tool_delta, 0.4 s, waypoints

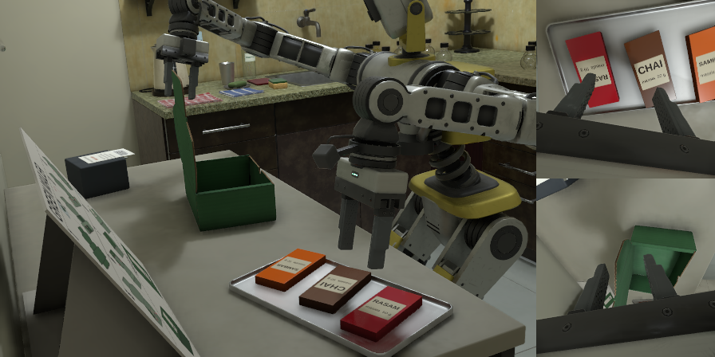R -214 227 1422, -10 91 -39, 86 28 43, 46. L 104 365 807, -17 98 -12, -37 5 93, 74. Base. Camera 447, -2 30 95, 100 7 0

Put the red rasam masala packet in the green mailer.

R502477502504493524500 L481453507506503448500 B500500500
